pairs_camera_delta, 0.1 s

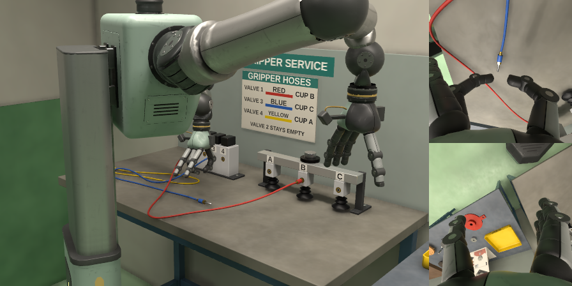R 304 54 1108, 0 97 25, -37 -24 90, 126, tips 0 -75 145, 23 74 147, 0 74 147, -23 74 147. L -44 103 1746, -1 99 12, 62 -9 78, 21, tips 0 20 129, 23 -103 129, 0 -19 131, -23 -102 129. Base. Camera 645, 0 -97 -25

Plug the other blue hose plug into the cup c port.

R: position x=+0 y=+0 z=+0 thumb thumb_x=+0 thumb_y=+0 thumb_z=+0 index index_x=+0 index_y=+0 index_z=+0 middle middle_x=+0 middle_y=+0 middle_z=+0 ring ring_x=+0 ring_y=+0 ring_z=+0 | L: position x=-16 y=+18 z=+7 rotation rx=+0.0 ry=+1.7 rz=+0.4 thumb thumb_x=+0 thumb_y=+0 thumb_z=+0 index index_x=+0 index_y=+0 index_z=+0 middle middle_x=+0 middle_y=+0 middle_z=+0 ring ring_x=+0 ring_y=+0 ring_z=+0 | base forward=+0 left=+0 turn_left=+0.0
